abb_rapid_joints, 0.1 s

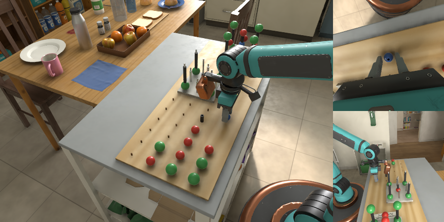R joints 21 -15 130 0 65 -21, 443 -147 32, 0 0 -100, 0 100 0, 36. Camera 288 502 689, 39 -61 -69, -88 -47 -7
MoveAbsJ [21.1,-14.9,129.9,0.1,64.8,-20.9], vmax, fine, tool0;
g_MoveTo 35.7;

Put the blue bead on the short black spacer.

MoveAbsJ [21.1,-14.8,130.4,0.1,64.1,-21.0], vmax, fine, tool0;
